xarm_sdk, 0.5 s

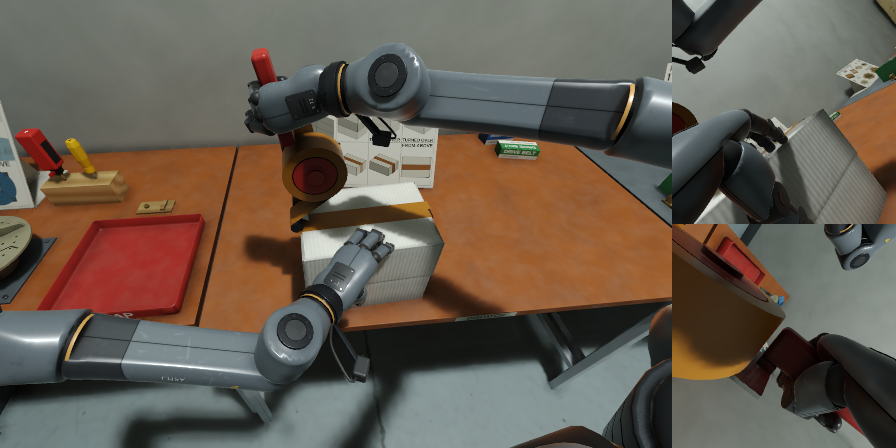R 615 -29 1235, 95 29 -12, -31 92 -23, 0, tips 29 72 88, 26 68 119, 6 32 75, -12 26 69. L 422 -161 990, 44 -47 -76, -53 55 -65, 89, tips 17 6 123, 28 -99 125, 6 -101 124, -17 -98 121. Base. Head -14 46. Camera 126 -20 1442, 68 -17 -72, -25 -97 0
right.set_servo_cartesian([615.4, -29.1, 1235.3, -118.3, 74.8, -100.4])
right.set_gripper_position(0)
right.move_thumb(29.3, 71.8, 88.1)
right.move_index(25.6, 67.6, 118.6)
right.move_middle(5.6, 32.0, 74.8)
right.move_ring(-11.8, 26.2, 69.4)
left.set_servo_cartesian([422.2, -161.2, 990.5, -139.8, -0.7, -136.2])
left.set_gripper_position(789)
left.move_thumb(16.9, 5.7, 123.5)
left.move_index(28.4, -99.2, 124.9)
left.move_middle(5.6, -100.5, 124.4)
left.move_ring(-17.2, -98.3, 121.0)
base.move(0.0, 0.0, 0.0)
head.move(-14.2, 45.8)

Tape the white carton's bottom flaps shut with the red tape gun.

right.set_servo_cartesian([623.8, 44.8, 1214.0, -115.1, 57.4, -97.7])
right.move_thumb(31.9, 87.7, 71.1)
right.move_index(24.6, 53.4, 114.6)
right.move_middle(5.6, 31.5, 68.0)
right.move_ring(-11.7, 26.8, 64.7)
left.set_servo_cartesian([423.7, -160.6, 981.1, -141.9, -1.0, -136.3])
left.set_gripper_position(657)
left.move_thumb(17.2, 6.0, 123.7)
left.move_index(27.4, -91.6, 126.5)
left.move_middle(5.6, -88.7, 125.4)
left.move_ring(-17.4, -96.9, 121.8)
